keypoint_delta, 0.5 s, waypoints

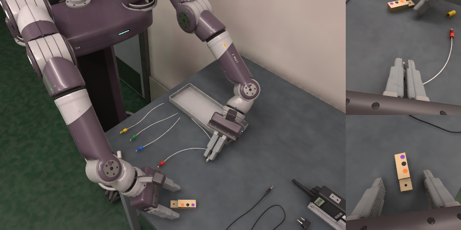R 7 699 294, 70 71 -4, -5 0 -100, 66. L 120 701 442, -47 62 -63, -80 1 60, 8. Camera 720, 1 76 65, 100 -1 0

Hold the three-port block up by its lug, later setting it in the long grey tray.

R499500492498499508505500507 L500500500506500496493500505
